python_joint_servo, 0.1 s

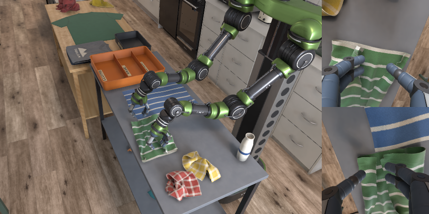R joints -13 40 66 -12 -68 -162, 750 -93 77, 0 0 -100, -100 8 0, 35, tips 0 -27 146, 12 25 147, -12 25 147. L joints -7 38 71 -9 -69 -166, 747 155 77, 0 0 -100, 99 11 0, 40, tips 0 29 146, 12 -27 147, -12 -28 147. Torso joints 600. Base. Camera 1150 924 1083, -35 -67 -65, -90 42 5
right.servo_j([-0.220, 0.705, 1.159, -0.208, -1.193, -2.829])
right.gripper.move(0.035)
right.move_thumb(0.000, -0.027, 0.146)
right.move_index(0.012, 0.025, 0.147)
right.move_middle(-0.012, 0.025, 0.147)
left.servo_j([-0.124, 0.660, 1.236, -0.162, -1.210, -2.902])
left.gripper.move(0.040)
left.move_thumb(0.000, 0.029, 0.146)
left.move_index(0.012, -0.027, 0.147)
left.move_middle(-0.012, -0.028, 0.147)
torso.move(0.600)
base.move(0.000, 0.000, 0.000)

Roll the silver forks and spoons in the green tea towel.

right.servo_j([-0.221, 0.715, 1.123, -0.214, -1.157, -2.820])
right.gripper.move(0.046)
right.move_thumb(0.000, -0.035, 0.146)
right.move_index(0.012, 0.034, 0.147)
right.move_middle(-0.012, 0.034, 0.147)
left.servo_j([-0.122, 0.692, 1.166, -0.163, -1.167, -2.897])
left.gripper.move(0.031)
left.move_thumb(0.000, 0.024, 0.146)
left.move_index(0.012, -0.022, 0.147)
left.move_middle(-0.012, -0.023, 0.147)
